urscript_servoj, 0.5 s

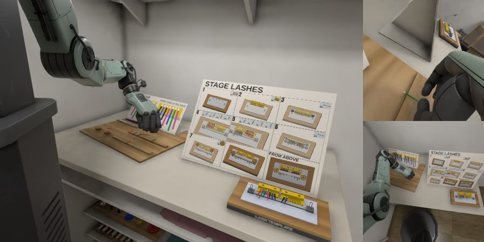R joints 12 18 67 -32 -105 121, 493 -206 51, -1 -2 -100, -71 -70 2, 0, tips 22 43 129, 24 70 131, 8 52 89, -13 48 80. Torso joints 826. Base. Camera -353 -259 384, 94 -8 -32, -8 -100 3
servoj([0.2053, 0.3173, 1.1637, -0.5643, -1.8398, 2.1072])
rq_move(255)
set_thumb([0.022, 0.043, 0.129])
set_index([0.024, 0.070, 0.131])
set_middle([0.008, 0.052, 0.089])
set_ring([-0.013, 0.048, 0.080])
set_torso([0.826])
set_base([0.000, 0.000, 0.0000])

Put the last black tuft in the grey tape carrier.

servoj([0.1053, 0.4672, 0.8948, -0.5015, -1.7837, 2.2566])
set_thumb([0.022, 0.042, 0.129])
set_index([0.024, 0.069, 0.131])
set_base([0.000, 0.000, 0.0003])
